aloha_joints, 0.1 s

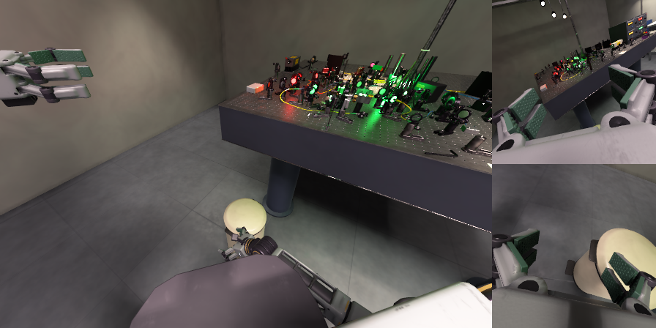R joints -7 21 -32 100 -158 35 -11, 494 -43 444, 57 48 -67, 64 -77 0, 112. L joints 45 41 -1 109 -68 72 -30, 545 195 1156, 29 -96 -7, -96 -28 -7, 112. Torso joints 140. Camera 107 -19 1236, 74 -18 -64, -24 -97 0
[0.789, 0.719, -0.025, 1.905, -1.186, 1.256, -0.528, 1.00, -0.114, 0.362, -0.562, 1.744, -2.765, 0.615, -0.184, 1.00, 0.140]

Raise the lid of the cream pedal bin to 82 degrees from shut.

[0.789, 0.719, -0.025, 1.905, -1.186, 1.256, -0.528, 1.00, -0.113, 0.361, -0.562, 1.740, -2.763, 0.613, -0.185, 1.00, 0.140]
